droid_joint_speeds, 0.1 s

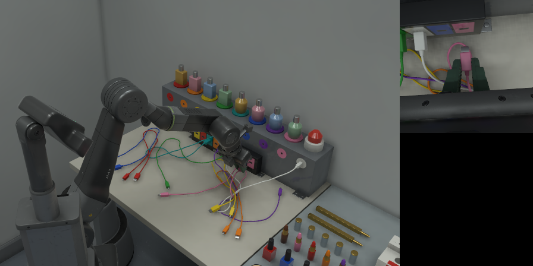R joints 65 36 75 7 42 -15, 279 -590 55, 26 -37 -89, -81 -58 0, 15. Torso joints 333. Base. Camera -969 -167 1068, 81 -18 -55, -20 -98 2

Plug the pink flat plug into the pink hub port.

[-0.02, 0.12, -0.19, -0.02, 0.07, 0.04, 1.00, 0.000, 0.000, 0.000, 0.00]
